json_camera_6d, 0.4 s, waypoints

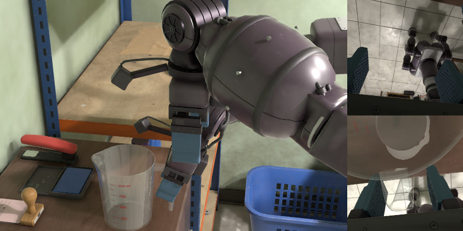R -10 141 1104, -38 79 48, 14 -46 87, 57. L 26 29 797, 0 88 48, 17 -47 87, 94. Camera 1691, 0 -88 -47
{"right": {"position": [-0.010, 0.141, 1.104], "rotation": [-0.916, -0.397, -0.064, 0.140, -0.464, 0.874], "gripper": 0.057}, "left": {"position": [0.026, 0.029, 0.797], "rotation": [-0.986, -0.084, 0.145, 0.167, -0.469, 0.867], "gripper": 0.094}}

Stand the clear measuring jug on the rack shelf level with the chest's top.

{"right": {"position": [-0.009, 0.141, 1.104], "rotation": [-0.916, -0.397, -0.064, 0.140, -0.464, 0.875], "gripper": 0.019}, "left": {"position": [0.027, 0.029, 0.796], "rotation": [-0.986, -0.084, 0.144, 0.167, -0.469, 0.867], "gripper": 0.094}}
